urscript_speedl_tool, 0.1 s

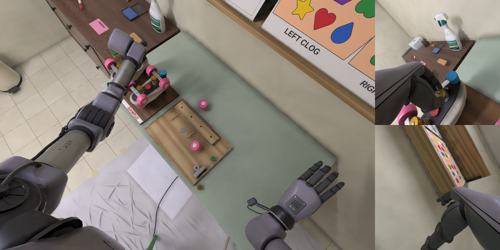R 369 570 44, 82 44 37, 18 -80 57, 96, tips 15 -12 123, 26 105 124, 5 106 125, -16 106 122, -40 102 103. L -260 708 623, 1 100 0, 33 0 -94, 14, tips 15 -31 124, 22 -61 126, 5 -60 125, -12 -43 55, -28 -40 51. Base. Head 33 69. Camera 869, 0 93 36, 100 0 0

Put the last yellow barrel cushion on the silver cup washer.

speedl(in_tool([0.000, 0.000, 0.000, 0.00, 0.00, 0.00]), a=5) # right
rq_move(0) # right
set_thumb([0.000, 0.000, 0.000]) # right
set_index([0.000, 0.000, 0.000]) # right
set_middle([0.000, 0.000, 0.000]) # right
set_ring([0.000, 0.000, 0.000]) # right
set_little([0.000, 0.000, 0.000]) # right
speedl(in_tool([-0.001, 0.001, 0.024, 0.00, 0.00, 0.00]), a=5) # left
rq_move(254) # left
set_thumb([0.000, 0.000, 0.000]) # left
set_index([0.000, 0.000, 0.000]) # left
set_middle([0.000, 0.000, 0.000]) # left
set_ring([0.000, 0.000, 0.000]) # left
set_little([0.000, 0.000, 0.000]) # left
set_base([0.000, 0.000, 0.00])
set_head([0.00, 0.00])
